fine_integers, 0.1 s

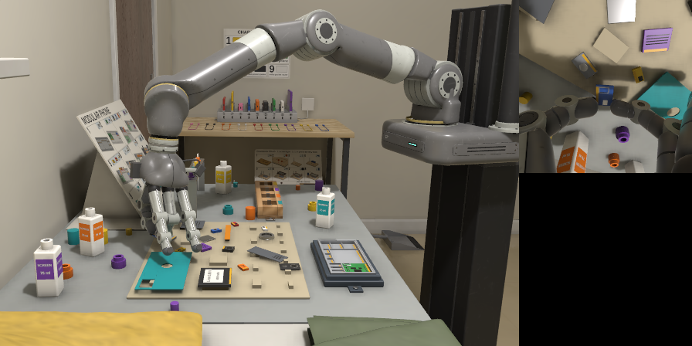R 815 169 34, 11 7 -99, -31 95 3, 14, tips 0 -22 158, 30 118 163, 0 16 160, -30 116 164. Camera 914 1213 407, -29 -93 -23, -96 29 2
81464,16893,3372,-4725,29877,811,1445,0,-2158,15815,3034,11793,16290,0,1617,15990,-3034,11646,16406

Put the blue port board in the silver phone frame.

79916,17351,3756,-3283,30049,725,1184,0,-2032,15771,3034,12147,15975,0,1514,15921,-3034,12035,16056
